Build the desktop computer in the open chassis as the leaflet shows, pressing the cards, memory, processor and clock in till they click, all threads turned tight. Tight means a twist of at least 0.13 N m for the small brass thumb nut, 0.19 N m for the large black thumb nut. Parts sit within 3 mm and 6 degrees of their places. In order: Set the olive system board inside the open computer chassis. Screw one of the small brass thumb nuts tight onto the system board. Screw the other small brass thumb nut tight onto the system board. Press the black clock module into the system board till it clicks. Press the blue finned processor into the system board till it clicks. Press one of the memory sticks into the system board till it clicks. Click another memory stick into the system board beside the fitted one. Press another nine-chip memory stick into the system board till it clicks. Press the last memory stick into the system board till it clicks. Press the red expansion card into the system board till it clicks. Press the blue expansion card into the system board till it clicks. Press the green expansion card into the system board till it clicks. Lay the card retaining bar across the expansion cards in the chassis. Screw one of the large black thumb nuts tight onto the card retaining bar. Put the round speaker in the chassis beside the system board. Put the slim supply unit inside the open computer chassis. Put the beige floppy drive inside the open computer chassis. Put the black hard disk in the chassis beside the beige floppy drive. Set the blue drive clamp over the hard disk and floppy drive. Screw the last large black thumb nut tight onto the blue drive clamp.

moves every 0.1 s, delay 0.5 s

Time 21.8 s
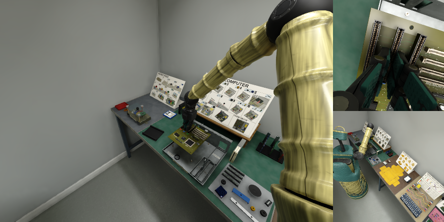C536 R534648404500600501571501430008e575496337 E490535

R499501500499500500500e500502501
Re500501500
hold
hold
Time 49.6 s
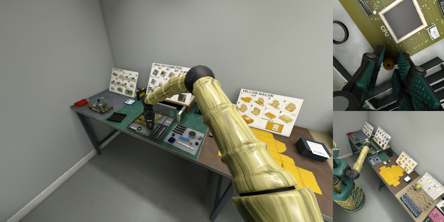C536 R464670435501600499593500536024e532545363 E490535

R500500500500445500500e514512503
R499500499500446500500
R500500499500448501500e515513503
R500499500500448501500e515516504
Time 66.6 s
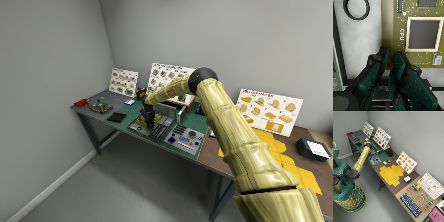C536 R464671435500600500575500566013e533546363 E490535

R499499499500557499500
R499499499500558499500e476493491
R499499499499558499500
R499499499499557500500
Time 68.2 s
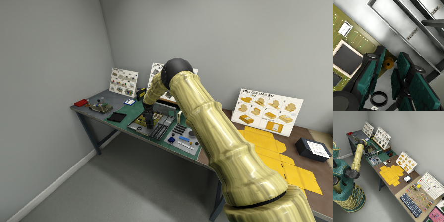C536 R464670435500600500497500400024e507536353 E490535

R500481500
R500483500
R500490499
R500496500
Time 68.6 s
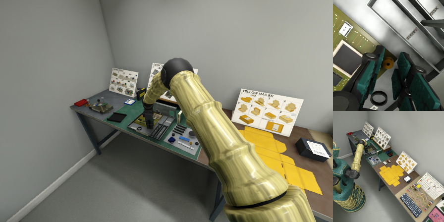C536 R464670435500600500497500400024e508536352 E490535

hold
hold
hold
R500494500
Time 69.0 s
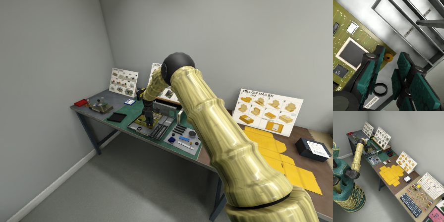C536 R464663435500600500497500400024e508531351 E490535

R500487499
R501476499500499500500e507484496
R504466497500498500500
R515459492500495500500
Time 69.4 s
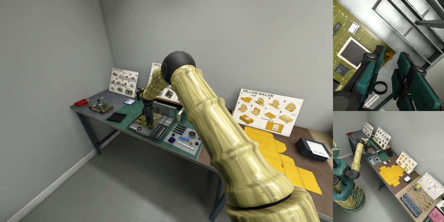C536 R464662435500600500497500400024e508530351 E490535

R527458485500490500531
R543469477500484500500
R554485472500480500500e547464489
R559497470499479500500e552471492
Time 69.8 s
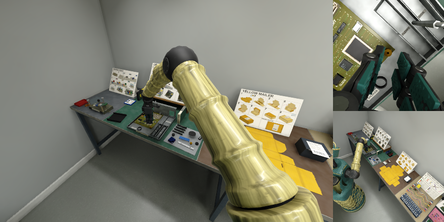C536 R464655435500600500498500400024e510527349 E490535

R559503470499478499500e552477493
R558508470499478499500
R557512469499478500500
R557517470499478500500
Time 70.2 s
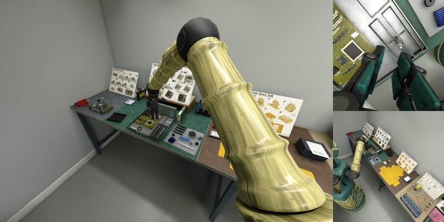C536 R479640428500600501516501401024e520510344 E490535

R556520471500478499500e547497497
R554522472500479499500
R550521474500481499500
R542518478499484499500
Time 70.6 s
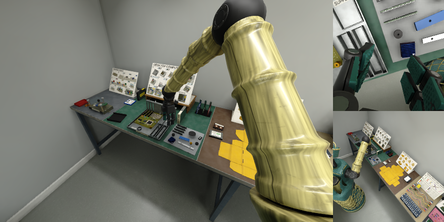C536 R504642415500600500547500412055e543499341 E490535

R532513483499487500500
R522509489500491500500
R513505493500495499500
R505502496500498499500
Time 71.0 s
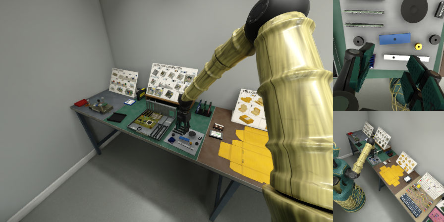C536 R528650403500600500573501432055e563497339 E490535

hold
R500500500
hold
hold
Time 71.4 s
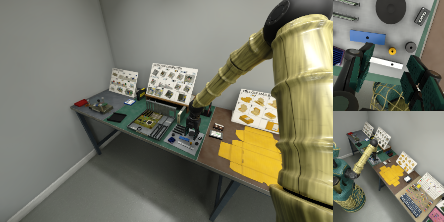C536 R541656396499600500584501446055e575498338 E490535

R500499500500502500500
R502499499500505500500
R505500499500511500500e500499499
R508500499500516500500
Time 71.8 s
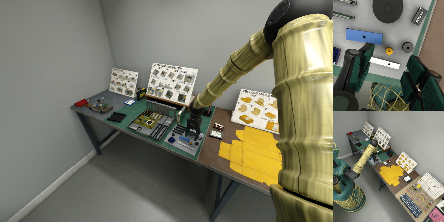C536 R542656396500600500585500447055e576498338 E490535

R511500499500522500500
R512500499500526500500
R512500499500528500500
R513500499499528500500
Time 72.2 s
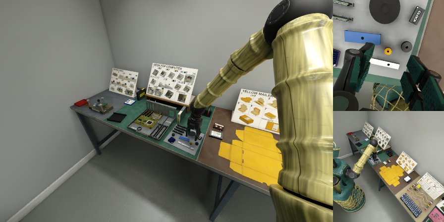C536 R543656396500600500581500442055e576498338 E490535

R512500500500524500500e495498499
R509500500500518500500
R506500499500512500500
R503500499500507500500
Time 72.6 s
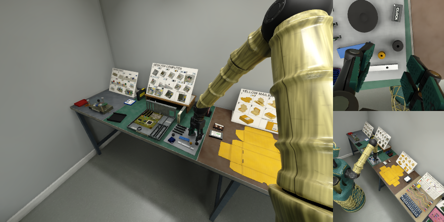C536 R548656396500600500556500417055e573496337 E490535

R501500500500503499500
hold
R500499500500500500500
R500499499
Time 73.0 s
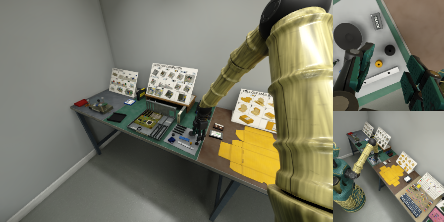C536 R553656396499600500527500404055e570495337 E490535

R500500499500500500482
R500504499
R499509500
R499518499
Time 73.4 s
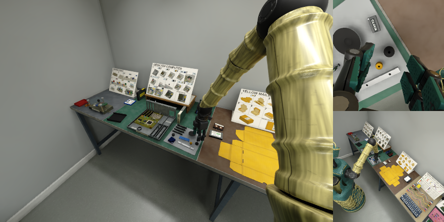C536 R553657396500600500522500403055e569495337 E490535

R500524499
R500523499
R500519499
R500515499
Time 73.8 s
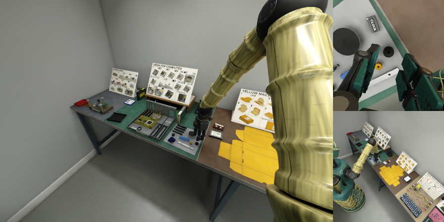C536 R553658395500600500522500402037e569495337 E490535

R500514499500501500500
R499512500
R499509500
R500505500
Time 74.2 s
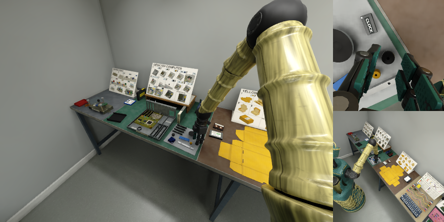C536 R553667395500600499522499403037e567501342 E490535

hold
hold
R499499499500500500482
hold
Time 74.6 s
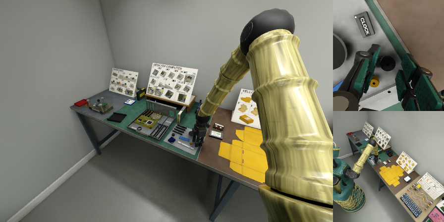C536 R553673395500600499521499402037e566505345 E490535

hold
hold
hold
R500500500500500500496
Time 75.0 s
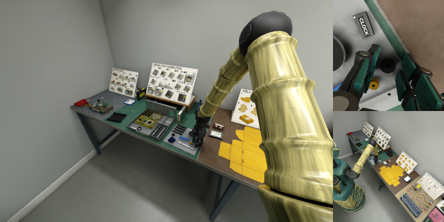C536 R553674395500600500521500402036e566506346 E490535

hold
hold
R503497499
R506495498
R506498497
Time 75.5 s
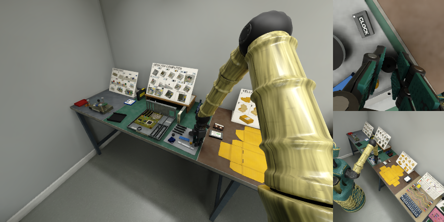C536 R553674395500600499521500402022e566506346 E490535

R505503498
R503504499
hold
hold
R500499500500500500515
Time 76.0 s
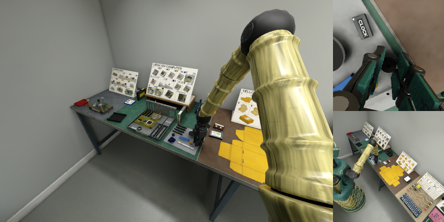C536 R555673395500600500521500402022e567505345 E490535

hold
hold
hold
hold
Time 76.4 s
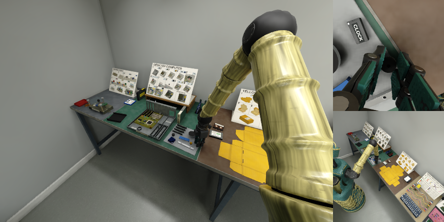C536 R556674394500600499521499402022e568506346 E490535

R499496499e504497498
R499490499
R500483500
R500478500
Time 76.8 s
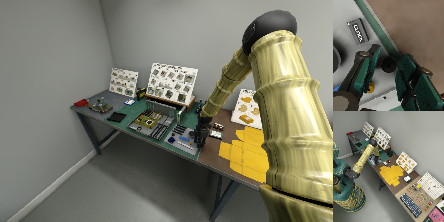C536 R556674394500600499521499402037e568506346 E490535

R500480500
R500487499
hold
R499499500
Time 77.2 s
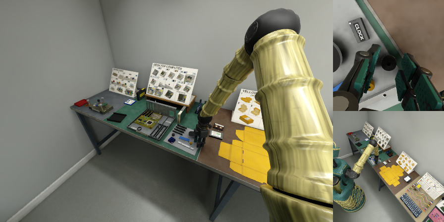C536 R556672394500600499521499402037e569505345 E490535

hold
hold
hold
hold
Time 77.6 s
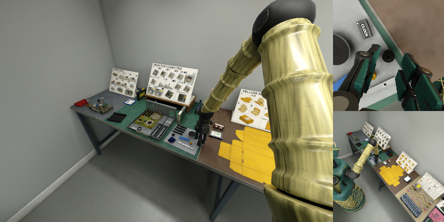C536 R556664394500600500521500402037e570499341 E490535

R500495500501499500500
R499490500501497500518
R497488500501490500500
R495491500500481500500
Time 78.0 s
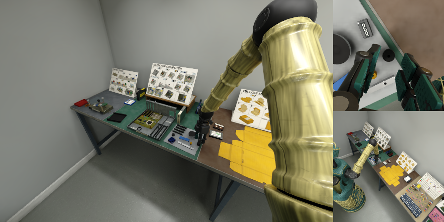C536 R556664394500600499521499402037e570499340 E490535

R493495501500472499500e515501497
R492497502500467499500
R490497502500463500500
R490496501500462500500
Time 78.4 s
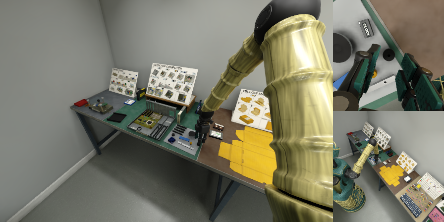C536 R556662394500600500523500403043e570498339 E490535

R490497501500462500500
R490497501500461500500e526510500
R490497501500461500500
R490497501500462500500
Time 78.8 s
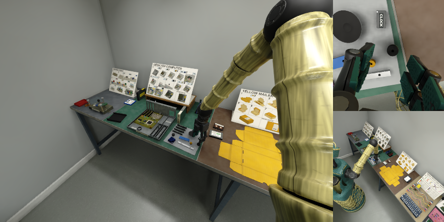C536 R553659394500600500558500419055e576497338 E490535

R490497501500463500500
R490497501500465500500e523513501
R492497501500470500500e521513501
R494498501500476501500e514510501
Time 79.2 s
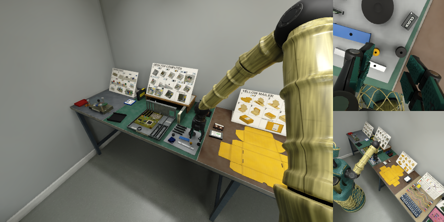C536 R549658395500600500594500465055e585500338 E490535

R496499500500484500500e508506500
R496499500500491500500e504504500
R498499500500496500500
hold
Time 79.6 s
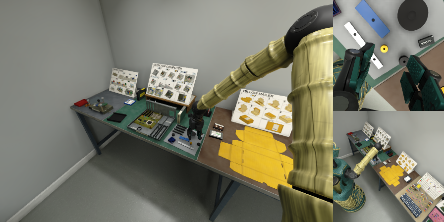C536 R545657396500600500598500521055e594505338 E490535

hold
hold
R499504499500500500474
R499510499
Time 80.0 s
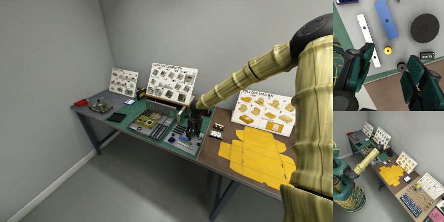C536 R543656396500600500589500546055e598508338 E490535

R499518500
R499524501
R499524500
R499520500500500500500e495514511
